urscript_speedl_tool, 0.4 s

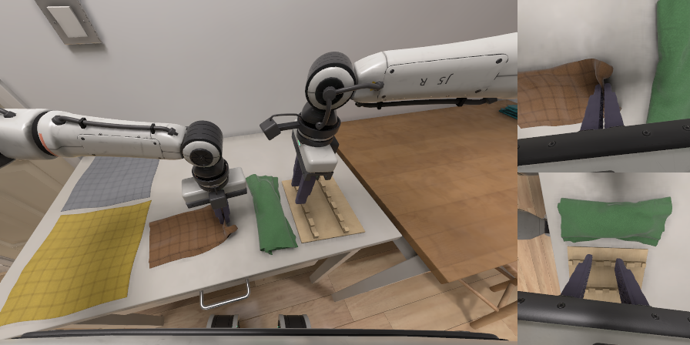R 101 354 257, 1 100 0, -5 0 100, 43. L -97 443 228, -2 100 -1, 95 2 31, 4. Base. Head 0 48. Camera 1260, 0 74 67, 100 0 0

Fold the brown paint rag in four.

speedl(in_tool([0.000, 0.000, 0.000, 0.00, 0.00, 0.00]), a=5) # right
rq_move(170) # right
speedl(in_tool([-0.001, -0.023, -0.068, -0.16, -0.01, 0.00]), a=5) # left
rq_move(249) # left
set_base([0.000, 0.000, 0.000])
set_head([0.00, 0.00])
